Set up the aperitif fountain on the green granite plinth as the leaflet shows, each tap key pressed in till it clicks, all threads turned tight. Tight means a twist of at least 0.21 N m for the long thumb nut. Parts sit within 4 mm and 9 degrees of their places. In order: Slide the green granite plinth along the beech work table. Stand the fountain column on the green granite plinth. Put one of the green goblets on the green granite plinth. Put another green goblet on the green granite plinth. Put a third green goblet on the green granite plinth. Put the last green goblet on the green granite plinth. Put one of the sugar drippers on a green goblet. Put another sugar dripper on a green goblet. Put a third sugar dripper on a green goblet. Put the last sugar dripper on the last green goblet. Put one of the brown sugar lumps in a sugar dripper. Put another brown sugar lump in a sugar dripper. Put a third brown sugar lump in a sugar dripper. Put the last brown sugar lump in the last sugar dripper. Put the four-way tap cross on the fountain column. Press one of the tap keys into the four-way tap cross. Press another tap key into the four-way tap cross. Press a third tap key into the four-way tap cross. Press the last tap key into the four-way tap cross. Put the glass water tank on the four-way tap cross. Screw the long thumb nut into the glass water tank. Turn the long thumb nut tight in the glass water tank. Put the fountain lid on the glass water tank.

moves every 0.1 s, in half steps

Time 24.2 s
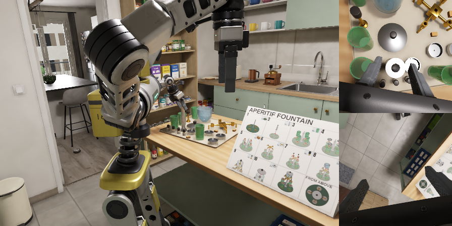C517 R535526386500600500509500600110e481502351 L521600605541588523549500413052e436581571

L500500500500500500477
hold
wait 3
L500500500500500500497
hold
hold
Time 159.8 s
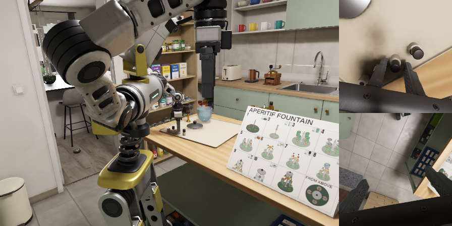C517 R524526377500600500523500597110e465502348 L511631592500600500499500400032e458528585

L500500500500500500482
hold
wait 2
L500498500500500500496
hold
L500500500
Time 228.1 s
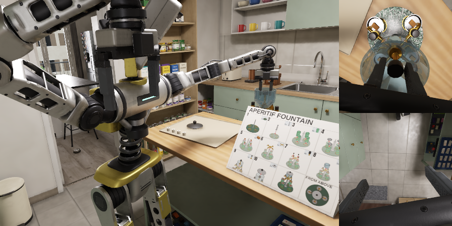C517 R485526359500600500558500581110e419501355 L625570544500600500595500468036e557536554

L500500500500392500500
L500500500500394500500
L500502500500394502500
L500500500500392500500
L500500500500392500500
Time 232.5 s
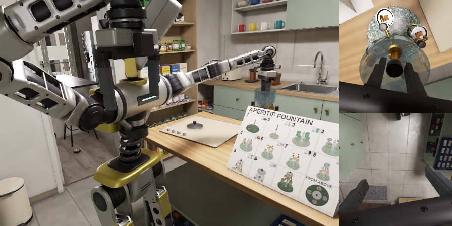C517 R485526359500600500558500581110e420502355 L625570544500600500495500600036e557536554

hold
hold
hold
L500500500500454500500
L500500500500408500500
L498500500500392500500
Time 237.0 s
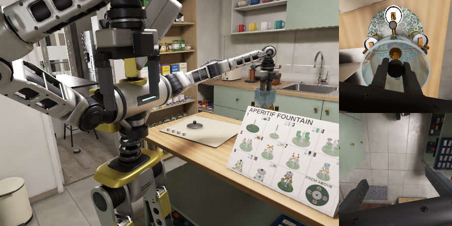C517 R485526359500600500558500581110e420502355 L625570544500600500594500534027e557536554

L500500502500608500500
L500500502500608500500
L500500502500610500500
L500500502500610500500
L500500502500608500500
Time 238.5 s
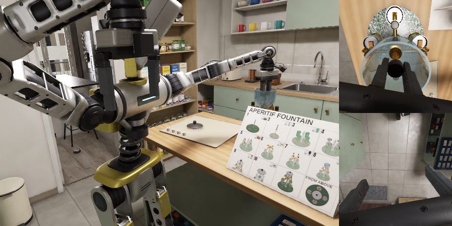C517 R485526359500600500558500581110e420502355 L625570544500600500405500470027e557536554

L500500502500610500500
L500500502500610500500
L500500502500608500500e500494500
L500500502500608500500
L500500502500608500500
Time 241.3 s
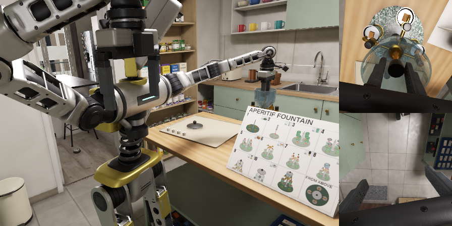C517 R485526359500600500558500581110e419501355 L625570544500600500429500429036e557536554

L500500500500386498500
L500500500500386500500
L500500500500386500500
L500500500500386500500
L500500500500386500500
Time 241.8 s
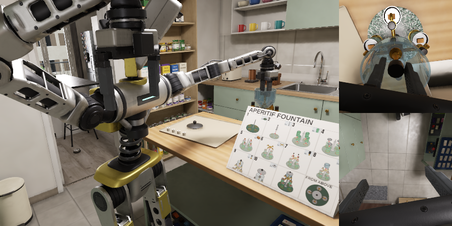C517 R485526359500600500558500581110e419501355 L625570544500600500540500408036e557537554

L500500500500386500500
L500500500500386500500e498494500
L500500500500386500500
L500498500500386500500
L500502500500386502500
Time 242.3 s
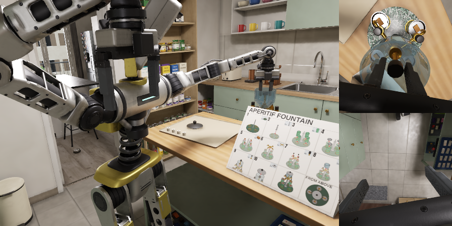C517 R485526359500600500558500581110e419501355 L625570544500600500600500492036e557536554

L500500500500386500500
L500500500500394500500
L498500500500434500500
L500500500500478500485
hold
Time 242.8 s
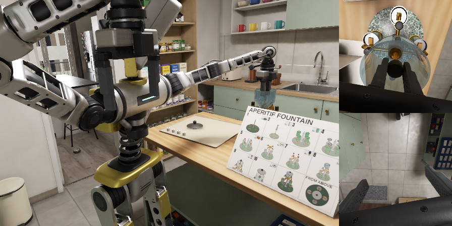C517 R485526359500600500558500581110e419501355 L625570544500600500586500552027e557536554

L500500500500500500500
hold
hold
L500500500500500500490
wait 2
L500500500500548500500
L502500500500594500500
L500500500500610500500
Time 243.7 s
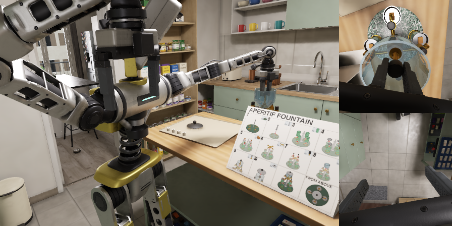C517 R485526359500600500558500581110e419501355 L625570544500600500598500519027e557537554

L500500500500606500500e496494502
L500500500500580500500
L500500500500552500500
L500500500500540500500
L500500500500536500500
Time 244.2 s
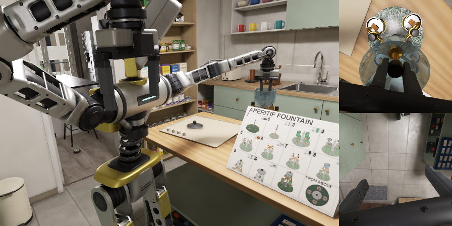C517 R485526359500600500558500581110e419502355 L625570544500600500588500452027e557536554

L500500500500536500500
L500500500500542500500
L500500502500568500500
L500500502500594500500
L500500502500608500500
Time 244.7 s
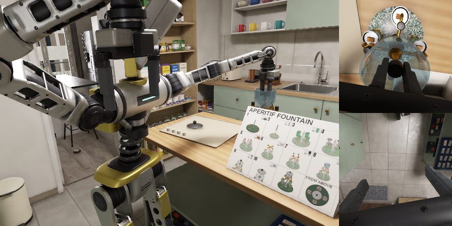C517 R485526359500600500558500581110e419501355 L625570544500600500548500412027e557536554

L500500502500606500500
L500500502500580500500
L500500502500552500500
L500500502500538500500
L500500502500536500500
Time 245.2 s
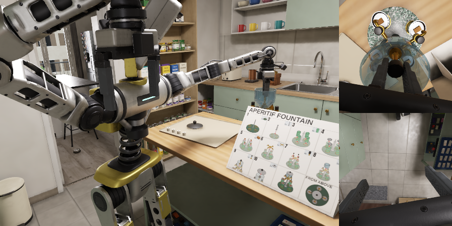C517 R485526359500600500558500581110e419501355 L625570544500600500484500401027e557537554

L500500502500536500500
L500500502500536500500
L500500502500536500500
L500500502500536500500
L500500502500536500500
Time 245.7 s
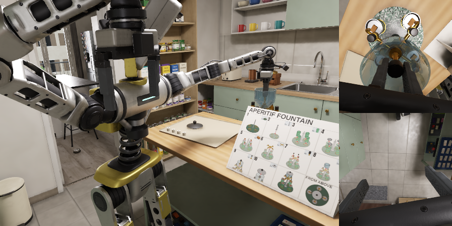C517 R485526359500600500558500581110e419501355 L625570544500600500449500414027e557537554

L500500504500536500500e496494502
L500500504500536500500
L500500502500542500500
L500500502500568500500
L500500502500486500500
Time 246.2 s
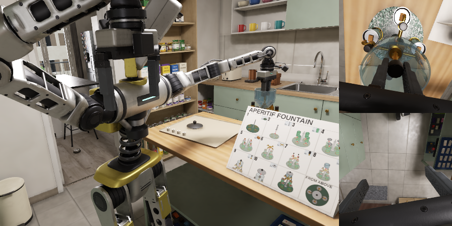C517 R485526359500600500558500581110e419502355 L625570544500600500417500445027e557536554

hold
hold
hold
hold
L500500502500518500500
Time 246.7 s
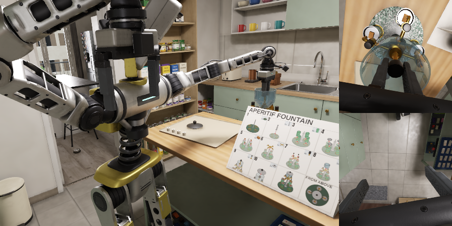C517 R485526359500600500558500581110e419502355 L625570544500600500429500430027e557536554

L500500502500538500500
L500500502500548500500
L500500502500550500500
L500500502500550500500
L500500500500548500500
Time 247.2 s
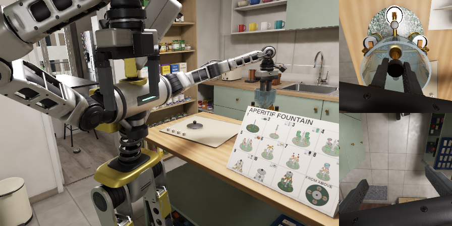C517 R485526359500600500558500581110e419502355 L625570544500600500408500461027e557537554

L502500500500532500500
hold
hold
hold
L502500500500502500513
hold
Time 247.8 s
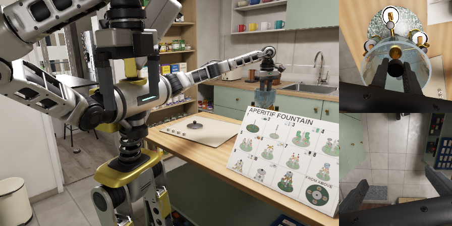C517 R485526359500600500558500581110e419502355 L625570544500600500403500474029e557536554

hold
hold
hold
hold
L498500500500462500496
L498500502500426500500
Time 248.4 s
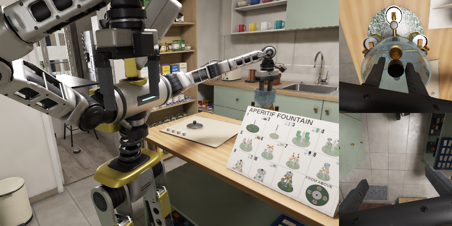C517 R485526359500600500558500581110e419502355 L625570544500600500407500464040e557537554

L500500502500414500500
L500500500500418500500
L500500500500450500500
L500500500500484500485
hold
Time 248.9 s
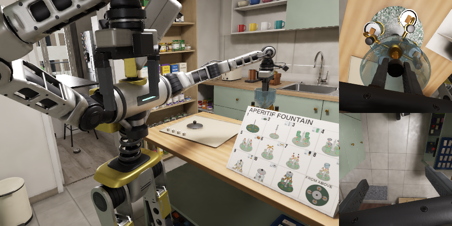C517 R485526359500600500558500581110e419502355 L625570544500600500440500420027e557537554

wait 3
L502500502500500500490
hold
hold
L502500502500542500500e498492500
L502500502500584500500
L500500500500496500500
hold
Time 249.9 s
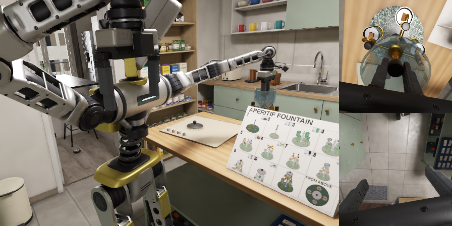C517 R485526359500600500558500581110e419501355 L625570544500600500431500427028e557536554

hold
hold
hold
L502500500500518500500
L502500500500538500500
L500500500500550500500
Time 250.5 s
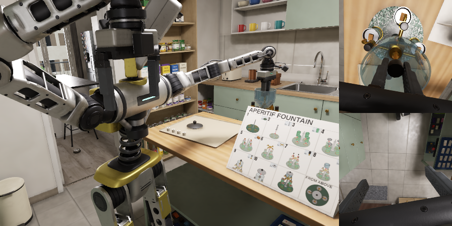C517 R485526359500600500558500581110e419501355 L625570544500600500420500439027e557536554

L500500502500552500500
L500500502500550500500
L500502500500546500500
L500502500500530500500
hold
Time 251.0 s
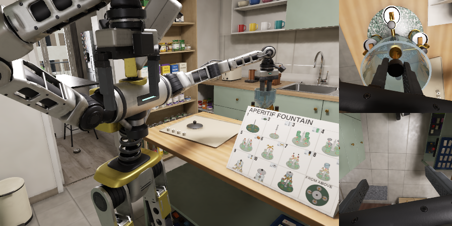C517 R485526359500600500558500581110e419501355 L625570544500600500404500471027e557536554

hold
L500502500500502500513
hold
hold
hold
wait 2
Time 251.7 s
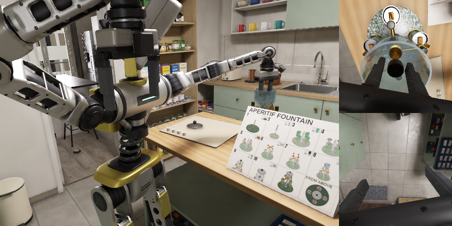C517 R485526359500600500558500581110e419501355 L625571544500600500404500472040e557537555

L500470500
L500438502
L501420508500494500500
L502416516498488500500e513452471
L503448543494474499500e504460482
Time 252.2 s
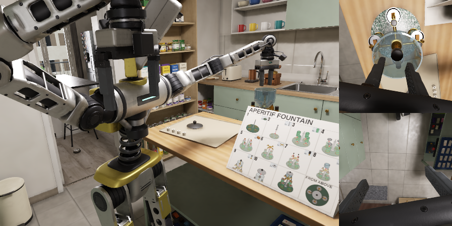C517 R485526359500600500558500581110e419501355 L625557545500600499405500469040e559529550

L504490575492456497500
L504528595492444495500
L505550601493440493500
L500556595493438491500
L488556587493438491500
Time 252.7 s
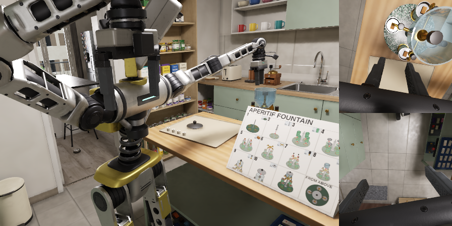C517 R485526359500600500558500581110e419501355 L626560567506600493429499430040e557531553

L474556576495438489500
L461556560495438489500
L446550530497446490500
L433540503499458492500
L427538488499464494500e418582535
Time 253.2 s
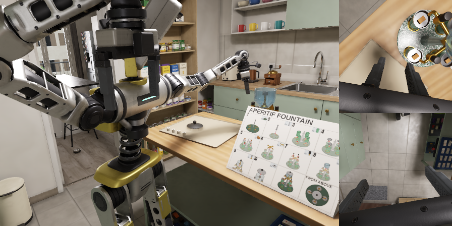C517 R485526359500600500558500581110e419501355 L615574582520598495476500403040e540555567

L422554479498468496500e400560535
L424572476498472496500e388544532
L440590477498478496500e403536520
L462598484498486498500
L481584490
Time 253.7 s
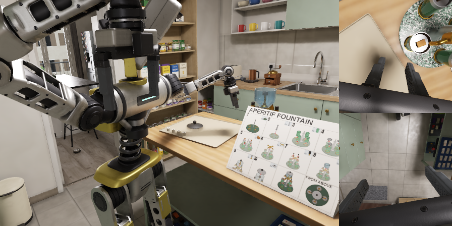C517 R485526359500600500558500581110e419502355 L596596577526597501504500400040e515568574

L492560495
L496530498500500502500
hold
L500500500
hold
B500500502
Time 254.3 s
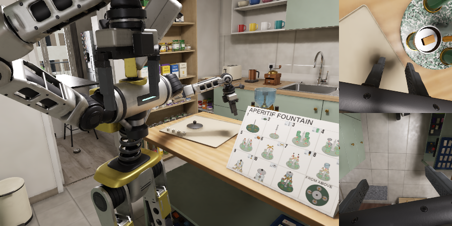C517 R485526359500600500558500581110e419502355 L595604576525597501505500400040e512569573

B500500513
B500500529
L500502502 B500500540
R502500502 B500500539
B500500526
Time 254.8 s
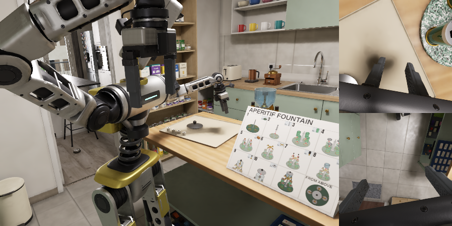C517 R496526362500600500550500587110e431501352 L583604590525597504515500401040e500569578

B497500509
R499500498 L500498498 B485500500
B469500499
B457500501
B453500502
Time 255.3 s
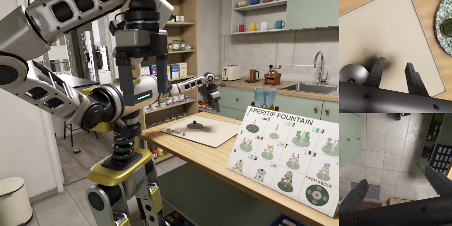C517 R487526368500600500548500588110e423502357 L570604598525597504517500401040e488569585

L500500500 B459500502
B472500501
B488500500
L505502497500500500500
hold
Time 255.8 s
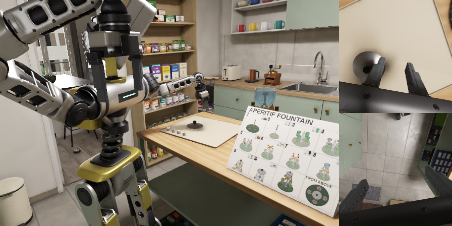C517 R476526375500600500548500588110e412502363 L558604605525597504517500402040e476569591

hold
hold
hold
hold
L490510508500484498500
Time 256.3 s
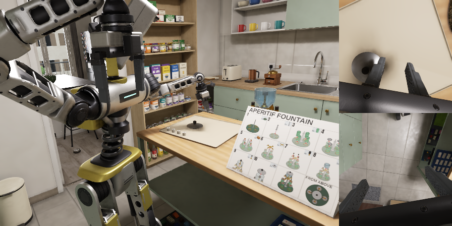C517 R477526375500600500548500588110e412502363 L559604604525597504517500402040e476569591

L479520520501464496500
L468528529501450494500e465524490
L463534532504440493500e462530485
L459538533506436493500e465530483
L459536535506434493500e469526484
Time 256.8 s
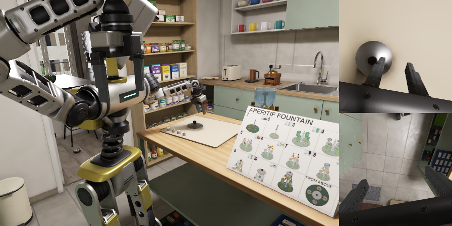C517 R477526375500600500548500588110e412501363 L550612612525595519561500421040e468575588

L458536537505434495500e471510491
L459536533507438496500e472482504
L465528527507450498500e477472509
L475520519504464499500e488476507
L487510509502480499500e495486505
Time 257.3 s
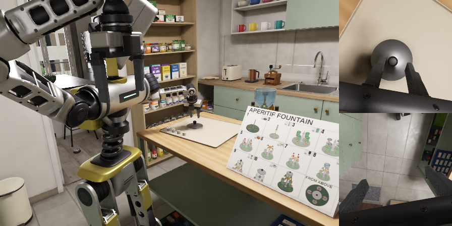C517 R476526375500600500548500588110e412501363 L540620620514593534592500461040e462573588

hold
L500500500
hold
L500502500
L500514500e501490504
L502528500e502478509
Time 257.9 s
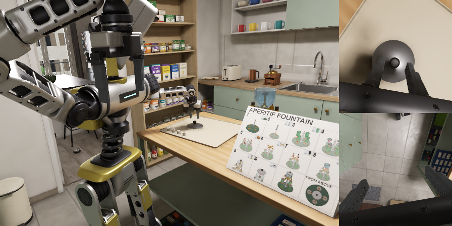C517 R477526375500600500548500588110e412502363 L540622620514593535593500464040e461571589

L502536500e504476509
L500538500e504480507
L500530500e505486505
L500518500e505488505
hold
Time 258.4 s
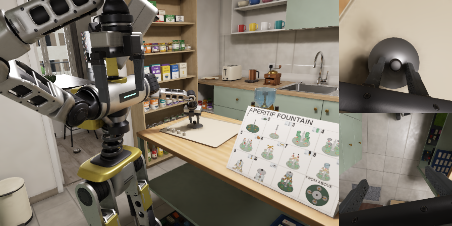C517 R477526375500600500548500588110e412502363 L540630620514593535593500464040e462566591

L500502500
hold
L500500500500500500481
hold
hold
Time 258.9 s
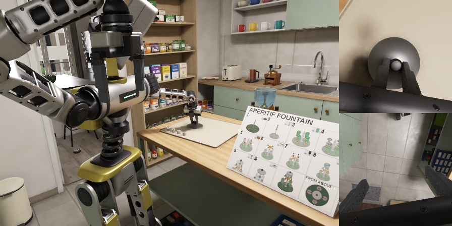C517 R477526375500600500548500588110e412502363 L540630620514593535593500464023e462566591

hold
hold
L500500500500500500497
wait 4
L500500498
hold
hold
L503468497
L508432494500502500500
L523408481500506500500e510474509
L541398465500510500500e524476510
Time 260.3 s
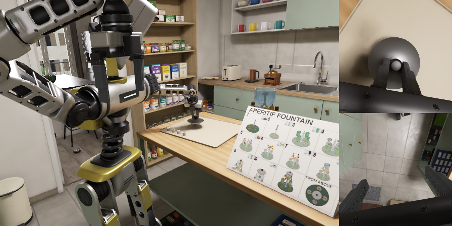C517 R476526375500600500548500588110e412502363 L543618618515593535592500462023e463562592

L559404450500516500500e547478511
L570414441500518500500e561480511
L573418437500518500500e574480507
L575418436500518500500e577478504
L575420436500520500500e582472499
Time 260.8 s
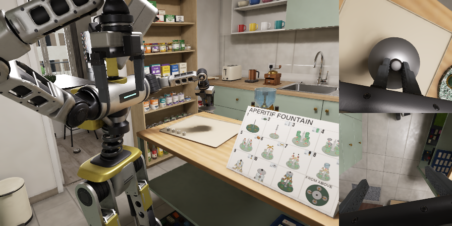C517 R477526375500600500548500588110e412502363 L559596604519593532586500449023e480556594

L575420436500520500500e584472493
L573420435500520500500e588472486
L573420435500518500500e591470479
L575420434500518500500
L575420434500520498500
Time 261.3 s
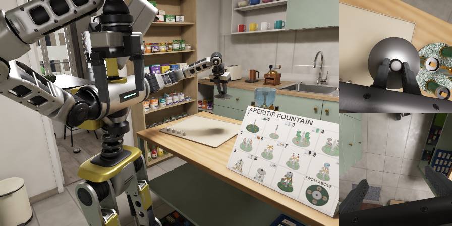C517 R477526375500600500548500588110e412502363 L582571584525593528574500432023e504548589

L576424432500520498500
L578428432500520500500
L581432429500522500500
L584440425500522498500
L586452424500522498500e570452424
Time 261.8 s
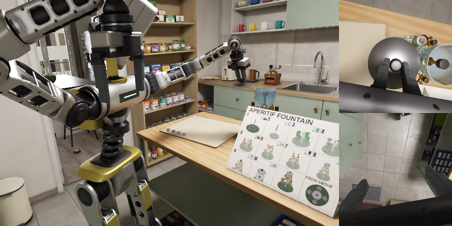C517 R477526375500600500548500588110e412502363 L604552565530593522559500419023e528536574

L583468427500522498500e560456422
L562492447500516498500e538476443
L536514470502510499500
L517514490
L504506499
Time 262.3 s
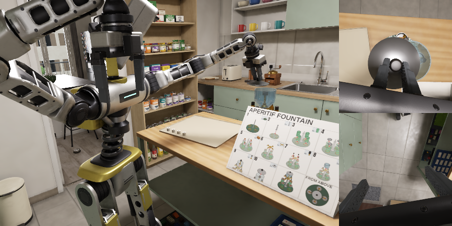C517 R477526375500600500548500588110e412501363 L618550552533593518548501412023e537530561

hold
hold
L517494479
L534492459
L535506457500500498500
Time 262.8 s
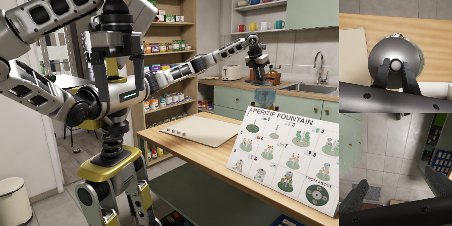C517 R476526375500600500548500588110e412501363 L620550549533593518548500412023e540528555

L523520471
L511514488
L502504499
hold
hold
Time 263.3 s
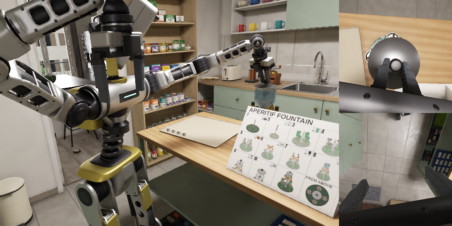C517 R477526375500600500548500588110e412501363 L625553544534592518548500412023e542529552

L500508500
L500518500498500500500
L500520500
L500514500
L498506500
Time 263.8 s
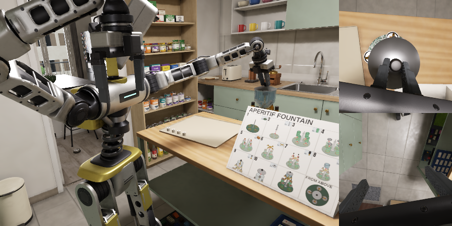C517 R477526375500600500548500588110e412501363 L625556544534592518548499412023e541531554

L498502500500500500515
hold
hold
hold
hold
hold
